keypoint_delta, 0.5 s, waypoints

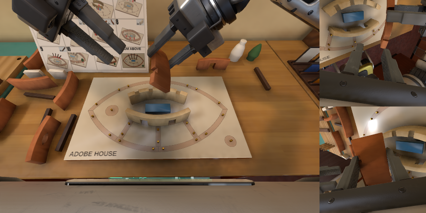R 4 192 255, -69 72 -2, 72 69 4, 47. L -89 143 209, 64 76 -12, 74 -65 -17, 34. Base. Head 0 58. Camera 373, 0 85 53, 100 0 0

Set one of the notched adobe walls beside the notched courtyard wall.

R497512490505502505489490501 L530519489514484537518490523 B500500500
